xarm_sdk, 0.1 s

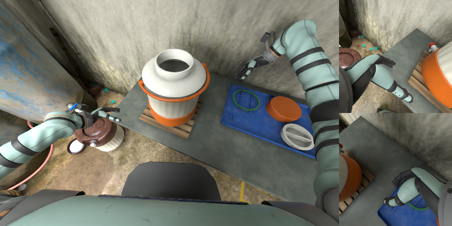R 557 -304 960, -53 54 -65, 74 -7 -67, 38, tips 13 9 105, 17 60 105, 4 59 105. L 384 256 880, 17 -84 -52, -78 -44 45, 81, tips 13 12 103, 18 -88 104, 3 -90 105. Base. Camera 137 4 1340, 50 3 -87, 4 -100 -1
right.set_servo_cartesian([556.8, -304.4, 960.2, -134.2, -21.5, 64.1])
right.set_gripper_position(400)
right.move_thumb(12.6, 8.7, 104.5)
right.move_index(17.5, 59.8, 105.3)
right.move_middle(3.7, 58.7, 105.4)
left.set_servo_cartesian([383.7, 256.2, 879.8, 139.3, -46.7, -28.8])
left.set_gripper_position(850)
left.move_thumb(13.0, 11.5, 102.9)
left.move_index(17.6, -88.5, 104.4)
left.move_middle(3.4, -90.2, 104.8)
base.move(0.0, 0.0, 0.0)

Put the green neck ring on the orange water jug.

right.set_servo_cartesian([568.9, -324.3, 954.0, -145.7, -21.3, 78.9])
right.set_gripper_position(276)
right.move_thumb(12.6, 19.6, 104.5)
right.move_index(17.5, 56.9, 105.3)
right.move_middle(3.7, 57.6, 105.3)
left.set_servo_cartesian([365.7, 279.4, 872.5, 159.5, -48.4, -45.3])
left.move_thumb(13.1, 10.6, 102.3)
left.move_index(17.6, -90.3, 104.2)
left.move_middle(3.4, -90.4, 104.8)
